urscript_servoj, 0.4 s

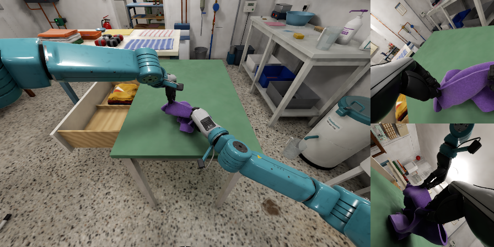R joints 46 31 -62 116 -26 -45 56, 571 -33 917, 75 19 -63, 51 43 74, 0, tips 14 38 125, 22 51 126, 5 50 125. L joints 115 20 -112 85 65 -51 67, 647 57 955, 10 -2 -100, -97 21 -10, 0, tips 16 -36 126, 22 -51 126, 7 -49 126. Torso joints 242. Base. Head 0 46. Camera 176 0 1297, 70 0 -72, 0 -100 0
servoj([0.8009, 0.5490, -1.0764, 2.0201, -0.4530, -0.7916, 0.9789]) # right
rq_move(255) # right
set_thumb([0.014, 0.038, 0.125]) # right
set_index([0.022, 0.051, 0.126]) # right
set_middle([0.005, 0.050, 0.125]) # right
servoj([2.0095, 0.3509, -1.9494, 1.4823, 1.1409, -0.8932, 1.1730]) # left
rq_move(255) # left
set_thumb([0.016, -0.036, 0.126]) # left
set_index([0.022, -0.051, 0.126]) # left
set_middle([0.007, -0.049, 0.126]) # left
set_torso([0.242])
set_base([0.000, 0.000, 0.0000])
set_head([0.0016, 0.8004])

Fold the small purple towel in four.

servoj([0.9433, 0.6002, -1.0479, 2.0992, -0.1419, -0.9857, 0.9202]) # right
set_thumb([0.018, 0.071, 0.111]) # right
set_index([0.018, 0.029, 0.116]) # right
set_middle([0.005, 0.042, 0.120]) # right
servoj([2.0650, 0.4268, -1.9582, 1.5472, 1.1302, -0.8766, 1.1702]) # left
set_thumb([0.018, -0.070, 0.110]) # left
set_index([0.019, -0.029, 0.115]) # left
set_middle([0.005, -0.038, 0.120]) # left
set_base([0.000, 0.000, 0.0001])
set_head([-0.0008, 0.7995])
